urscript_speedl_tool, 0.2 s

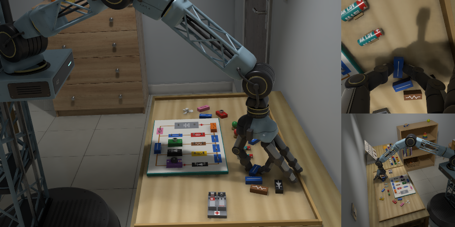R 218 674 1004, 0 100 0, 85 0 -52, 16, tips 0 -20 176, 30 120 161, 0 19 178, -30 121 160. Base. Camera 708, -2 43 90, 100 6 0

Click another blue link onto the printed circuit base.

speedl(in_tool([0.001, -0.020, -0.074, 0.01, 0.00, -0.15]), a=5)
rq_move(254)
set_thumb([0.000, 0.007, -0.004])
set_index([0.000, -0.030, 0.024])
set_middle([0.000, -0.013, -0.005])
set_ring([0.000, -0.023, 0.016])
set_base([0.000, 0.000, 0.00])
